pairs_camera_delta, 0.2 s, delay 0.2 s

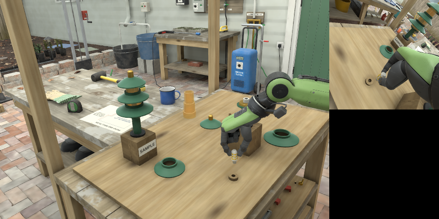R 201 123 804, 7 92 39, -97 -3 25, 3, tips 15 34 123, 16 59 124, 7 44 64, -10 42 56. Base. Camera 546, -7 -91 -40

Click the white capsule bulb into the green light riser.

position x=+17 y=-95 z=+19 rotation rx=-0.2 ry=+12.3 rz=+5.3 grip=-3 thumb thumb_x=+0 thumb_y=+11 thumb_z=-3 index index_x=+1 index_y=-10 index_z=-3 middle middle_x=+0 middle_y=+0 middle_z=-1 ring ring_x=+0 ring_y=+0 ring_z=+0 | base forward=+0 left=+0 turn_left=+0.0
